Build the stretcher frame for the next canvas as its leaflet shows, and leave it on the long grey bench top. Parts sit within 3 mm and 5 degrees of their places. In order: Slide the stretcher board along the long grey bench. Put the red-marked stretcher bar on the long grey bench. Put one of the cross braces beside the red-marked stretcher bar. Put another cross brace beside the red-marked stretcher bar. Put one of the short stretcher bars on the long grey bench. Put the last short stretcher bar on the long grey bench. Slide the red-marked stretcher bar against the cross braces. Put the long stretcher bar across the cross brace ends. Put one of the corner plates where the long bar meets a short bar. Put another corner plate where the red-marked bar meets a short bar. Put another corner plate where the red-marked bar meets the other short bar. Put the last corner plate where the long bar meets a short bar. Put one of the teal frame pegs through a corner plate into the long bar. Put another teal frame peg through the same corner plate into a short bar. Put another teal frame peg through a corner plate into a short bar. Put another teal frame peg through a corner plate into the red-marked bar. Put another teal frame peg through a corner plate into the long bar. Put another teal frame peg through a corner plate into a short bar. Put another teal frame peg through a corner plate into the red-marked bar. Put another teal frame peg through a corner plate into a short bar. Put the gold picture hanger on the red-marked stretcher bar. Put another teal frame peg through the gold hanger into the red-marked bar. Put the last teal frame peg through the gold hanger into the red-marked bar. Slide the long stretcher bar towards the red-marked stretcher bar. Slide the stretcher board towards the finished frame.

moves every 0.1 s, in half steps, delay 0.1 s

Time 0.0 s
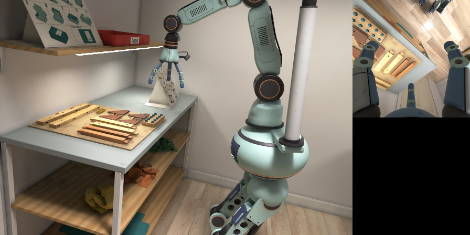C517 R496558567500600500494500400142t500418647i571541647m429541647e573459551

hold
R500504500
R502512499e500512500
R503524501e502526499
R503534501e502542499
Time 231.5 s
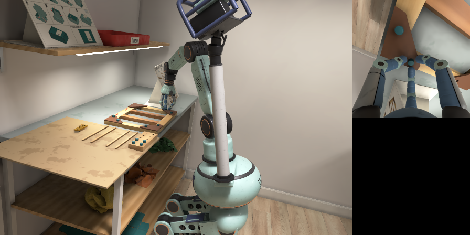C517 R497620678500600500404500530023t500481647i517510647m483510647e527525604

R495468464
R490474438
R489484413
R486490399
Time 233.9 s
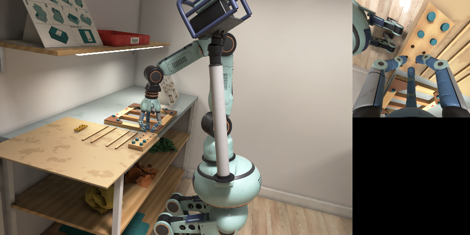C517 R480613551500600501405499530023t500481647i517510647m483510647e553512579

R489522431
R493528456
R497528481
R499524498
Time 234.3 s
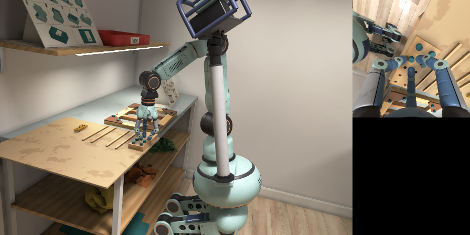C517 R478618538500600501405500530023t500481647i517510647m483510647e544513577

R499518503
R500512500
hold
hold
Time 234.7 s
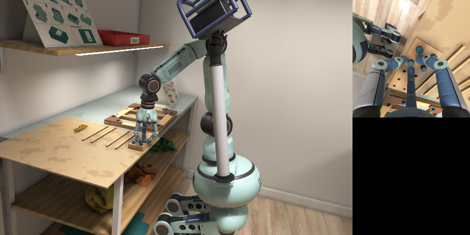C517 R478620538499600500405499530023t500481647i517510646m483510646e542513576

Rt500506500i496498500m504498500
hold
Rt500506500i495498500
Rt500501499i495497500m505498500
Ri495497500m505497500
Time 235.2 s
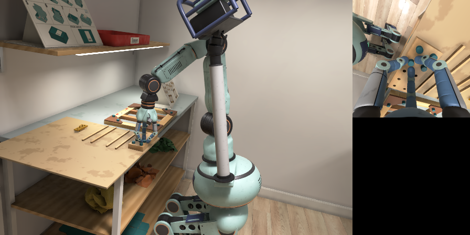C517 R478620539499600500405499530018t500484648i514508647m483510647e542513576

Ri495497500
Ri495497499m506497499
Ri499500499m506497499
Rm507497499
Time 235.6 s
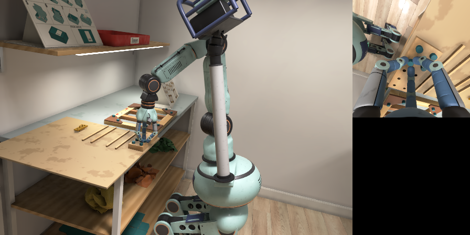C517 R478620539499600500405499530015t500485647i511506648m484509648e542513576

R501508497
Rm507496499
Rm507496499
Rt500502499i496498498m506497497
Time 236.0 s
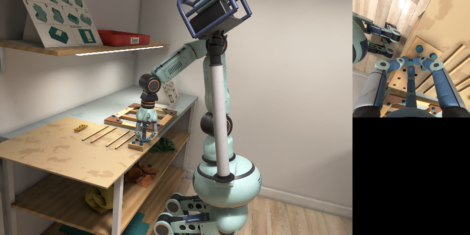C517 R478620539499600501405499530015t500484647i511506647m485508648e542513576

Rt500503499i495497498m507497497
R501504497
R501492497t500503499m504498498
R501476497
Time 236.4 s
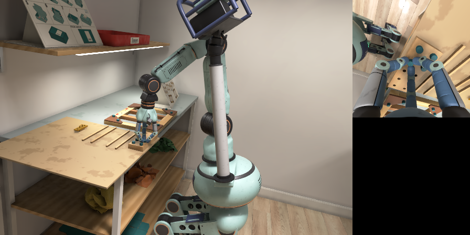C517 R478620539499600500405499530012t500485646i510506647m487507647e542513576

R500460500
R497458511m503498499
R492464529
R487476552
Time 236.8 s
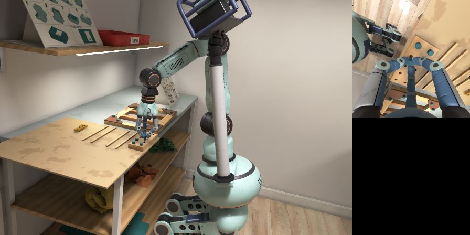C517 R478613539499600500405499530012t500485646i510506647m487507647e546512577

R480486578
R475494594
R474498602
R475500603
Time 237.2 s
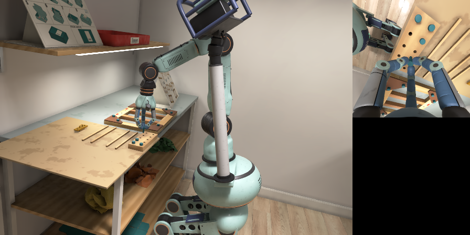C517 R474609555500600499405500530012t500485646i510506647m487507647e550512577

R474500606
R473500604
R473502604
R473502604
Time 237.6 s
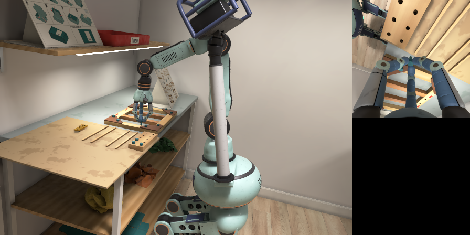C517 R468609577500600499405500530012t500485646i510506647m487507647e548512574

R472502607
R473502604
R473502604
R472502607
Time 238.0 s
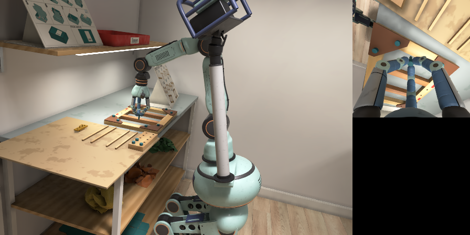C517 R463609600500600499405500530012t500485646i510506647m487507647e538513575

R472502607i496497498
R473504604
R473504604
R473502604
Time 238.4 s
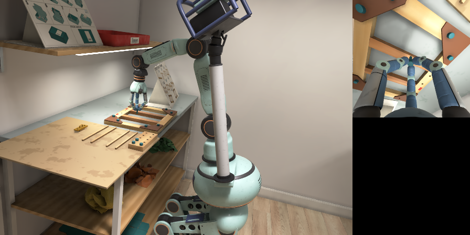C517 R457609623500600499405500530011t500485646i510505647m487507647e527518581

R473502604
R473504604
R473508604
R473510604
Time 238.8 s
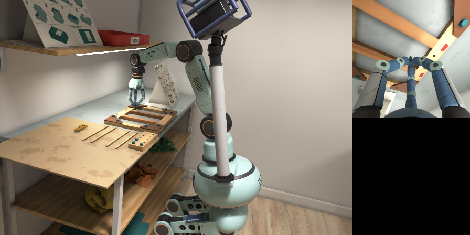C517 R452609643500600499404500530011t500485646i510505647m487507647e516525593

R473510604
R475512599
R478518588
R483514567
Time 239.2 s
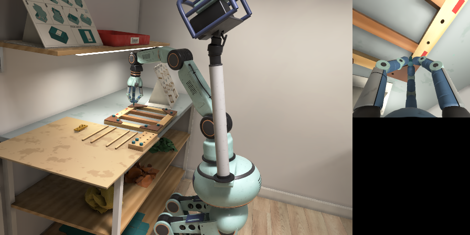C517 R446612668500600499404501530011t500485646i510505647m487507647e507538608

R486504548
R492498529
R496500513
R498502505
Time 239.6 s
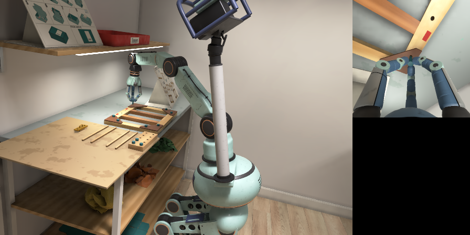C517 R443613679500600500405500530011t500485646i510505647m487507647e503548617

R500502500
R500502500
hold
hold
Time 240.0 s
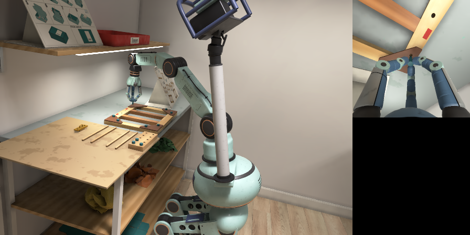C517 R443614680500600500405500530011t500485646i510505647m487507647e503549618

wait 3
R500508500
R502516499
R502518499
R501514497
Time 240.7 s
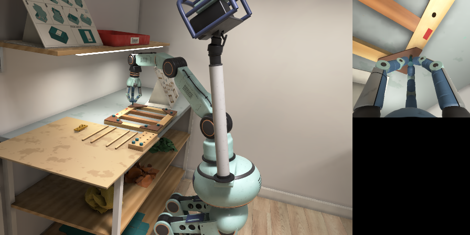C517 R443615680500600500405500530011t500485646i510505647m487507647e503549617

R500510500
R500506500
R500504500
hold
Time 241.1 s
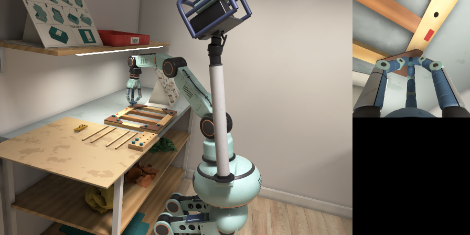C517 R443618680500600500405500530011t500485646i510505647m487507647e503549617

hold
R499506498
R501512497
R500514496
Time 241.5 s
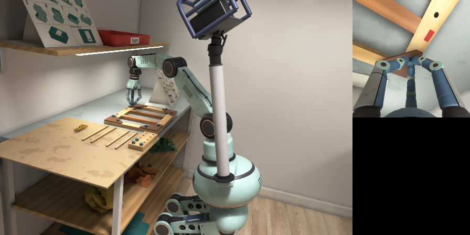C517 R443619680500600500405500530011t500485646i510505647m487507647e503549617

R499510498
R499506498
hold
hold
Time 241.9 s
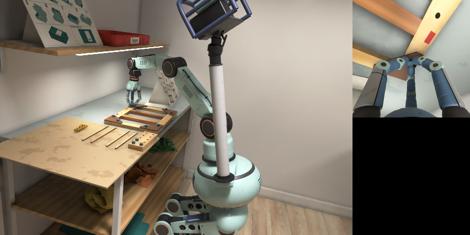C517 R443621679500600500405500530011t500485646i510505647m487507647e502549617

Ri497498498m502498499
Rt500501500i499499500m501499500
Rt500499500i501501500m499501500
Rt500497500i503502500m497502500
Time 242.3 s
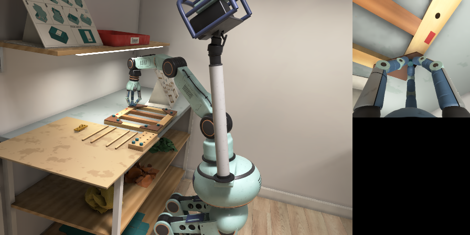C517 R443621679500600500405500530012t500485647i511506647m487507647e502549617

Rt500495500i504502500m496503500
Rt500496500i505503500
Rt500499500i504503500m498501500
hold
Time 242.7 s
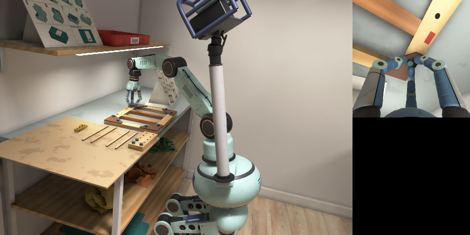C517 R443621679500600500405500530022t500480647i515508647m483510647e502549617

R500498500
R500488500
R501474497500498500500
R504468478500494500500
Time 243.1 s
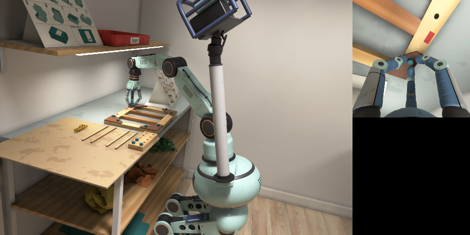C517 R443619679500600500404500530023t500481647i517510647m483510647e503548617

R510470454500490500500
R515478425500484500500
R517488408500480500500
R520494395500478500500
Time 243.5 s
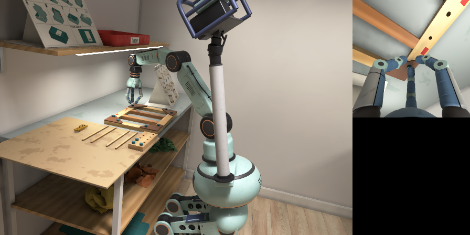C517 R445613667500600500402500520023t500481647i517510647m483510647e506540609

R521498392499476498500
R522498394499476498500
R522498394500476500500
R521498392498478501500
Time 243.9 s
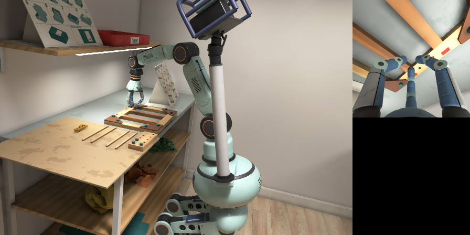C517 R450613644500600501400500503023t500481647i517510647m483510647e514527594

R521498392497478499500
R520498395499476498500
R522498394499476498500
R521498392497476499500
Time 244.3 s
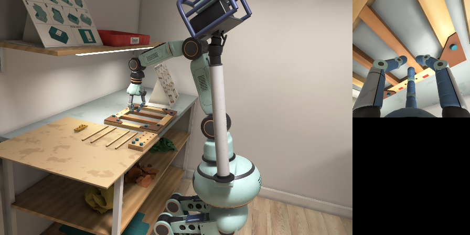C517 R454613620500600501401500485023t500481647i517510647m483510647e524519583

R521500392497476499500
R521500392498478501500
R521498392498478501500
R521498392497476499500
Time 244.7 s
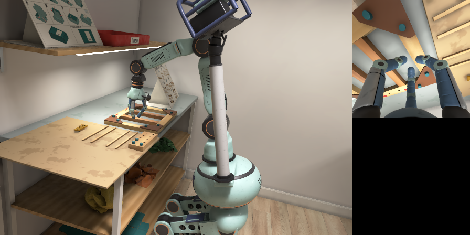C517 R459613597499600501405500468023t500481647i517510647m483510647e534515576

R520498395499476498500
R521498392499476498500
R520498391497476499500
R519500393497478499500
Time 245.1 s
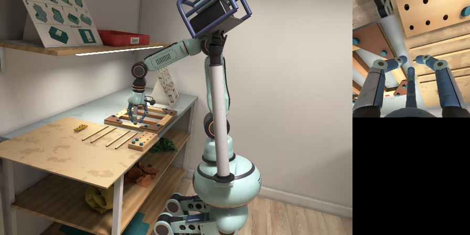C517 R464613573500600501413500451023t500481647i517510647m483510647e541513574

R519500393497478499500
R519502398497478499500
R517508408497480499500
R514516427498484501500
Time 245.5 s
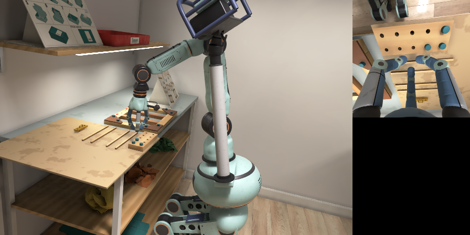C517 R468613551500600501422500437023t500481647i517510647m483510647e542513575

R509524448498488501500
R504528473
R500528491
R499522498
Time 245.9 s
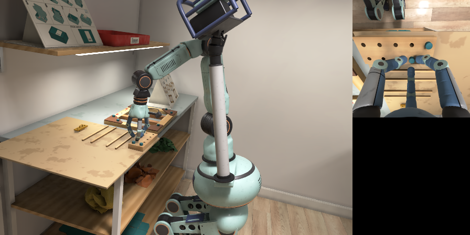C517 R469618541500600500427500432023t500481647i517510647m483510647e538513574

R500514500
R500508500
Rt500499500m501500499
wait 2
Rt500504500i496498500m504498500
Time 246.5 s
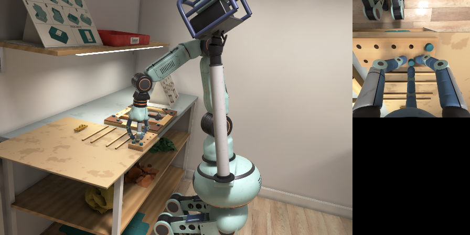C517 R469620541500600500427499432022t500481646i517510646m484509646e537514573

hold
Rt500504500i496497500m501499500
Rt500505500i495497500m500501500
hold
Rt500505500i494497499
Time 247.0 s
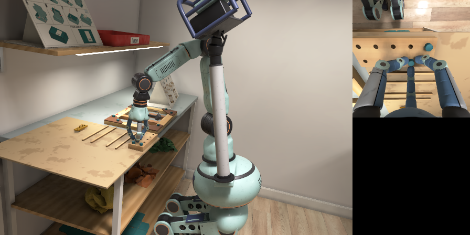C517 R469620541499600499427499432018t500486646i516509647m484508647e537514573

R499508503502500499500t500499500i494497499
hold
Ri494497500
Ri495497500
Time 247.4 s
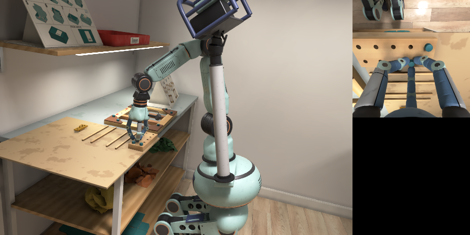C517 R469620541500600499427499432015t500487647i513507647m484510647e537514573

Ri494497500
Ri493496499
hold
Ri492496499
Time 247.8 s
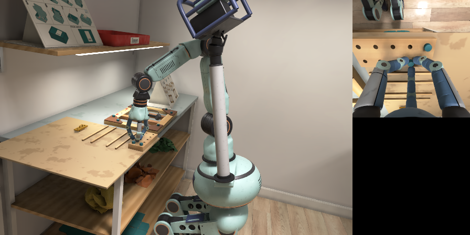C517 R469620541500600499427499432015t500486647i511506648m484510647e537514573

Rt500504499i493496496m505497498
Ri493496496
R498508505m504497498
R500498504
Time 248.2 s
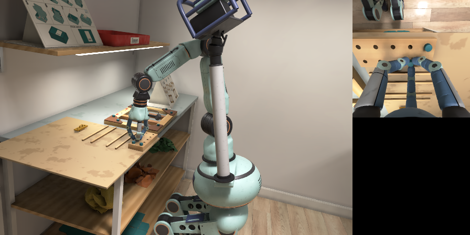C517 R469620541500600499427499432011t500487647i509505647m486508646e537514573

R499486503
R498468501t500503498i495498498
R498458505
R498460522
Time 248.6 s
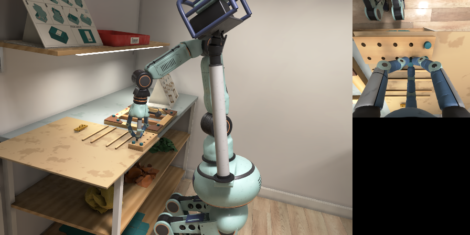C517 R469615541500600500427500432011t500487647i509505647m486508646e538513574

R497468542
R493478569
R491488590
R491496604
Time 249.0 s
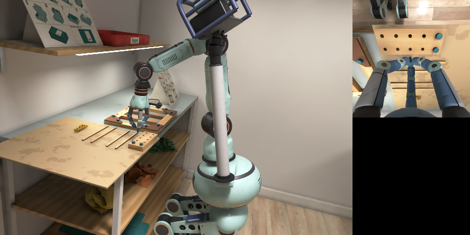C517 R468609553500600500427500432011t500487646i509505647m485508646e544512576

R491500608
R490500611
R490500611
R491500608
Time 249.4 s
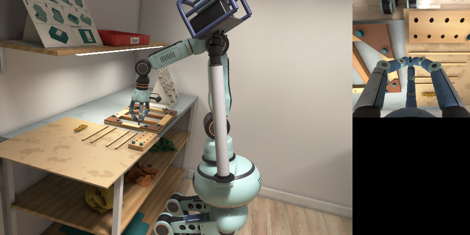C517 R467609576500600499427499432011t500487646i509505647m485508646e546512574

R491500608
R490500611
R490500611
R490502611
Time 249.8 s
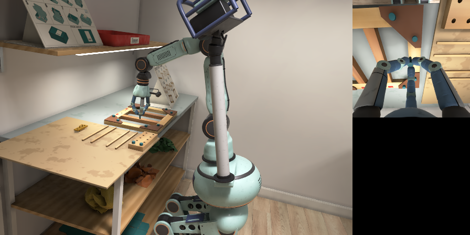C517 R465609600500600499427499432011t500487646i509505647m485508646e541513574

R491502608
R490502611
R490500611
R491500608
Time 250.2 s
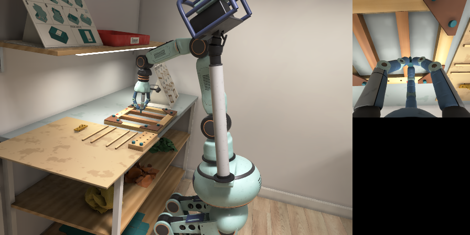C517 R463608624500600499427499432011t500487646i509505647m485508646e532516579

R491502608
R490502611
R491502608t500504498i496497498m504499498
R490502611
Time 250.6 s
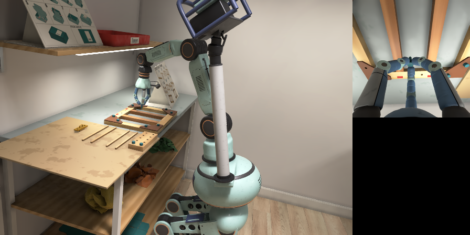C517 R461608648500600499427500432011t500487646i509505647m485508646e523521589

R490500607
R490500607
R492502606
R492508597
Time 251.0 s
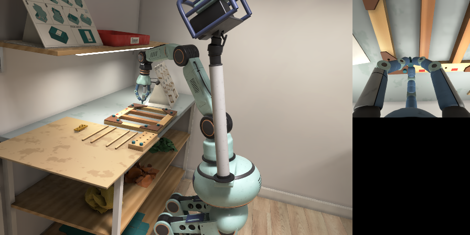C517 R459608671500600499427500432011t500487646i509505647m486509646e515531604

R494512584
R496518561
R496520536
R498516517
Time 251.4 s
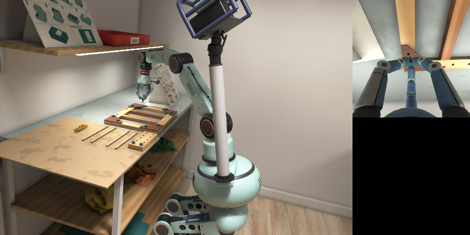C517 R458611688500600500427500432011t500487646i509505647m486509646e510542618

R500514504
hold
R499504498
hold
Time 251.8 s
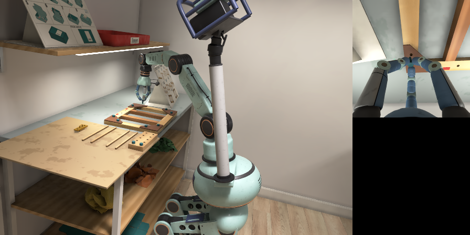C517 R458613689500600500427500432011t500487646i509505647m486509646e510544620

hold
hold
R503508496
R503516494
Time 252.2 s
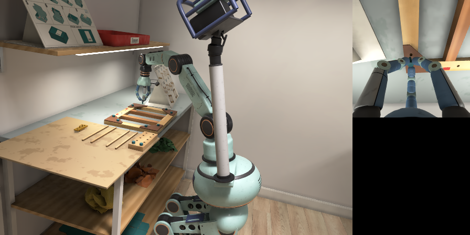C517 R458614689500600500427500432011t500487646i509505647m486509646e510544620

R502518495
R501516497
R500512500
R500508500
